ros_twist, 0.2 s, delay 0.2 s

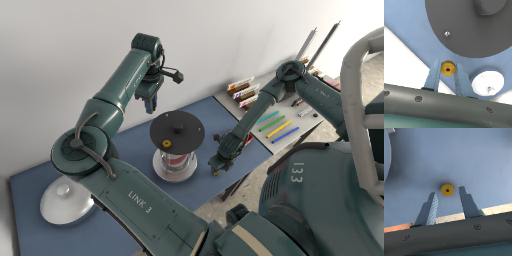R 320 -53 41, 2 -1 -100, -1 -100 1, 40. L 548 128 304, 0 0 -100, -64 77 0, 24. Base. Camera 122 315 766, 47 -43 -77, -56 -82 11

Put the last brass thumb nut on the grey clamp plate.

right_twist: {linear: {x: 0.000, y: 0.000, z: 0.000}, angular: {x: 0.00, y: 0.00, z: 0.00}}
right_gripper: {position: 0.040}
left_twist: {linear: {x: -0.046, y: -0.072, z: 0.036}, angular: {x: 0.01, y: -0.01, z: 1.76}}
left_gripper: {position: 0.020}
cmd_vel: {linear: {x: 0.000, y: 0.000}, angular: {z: 0.00}}
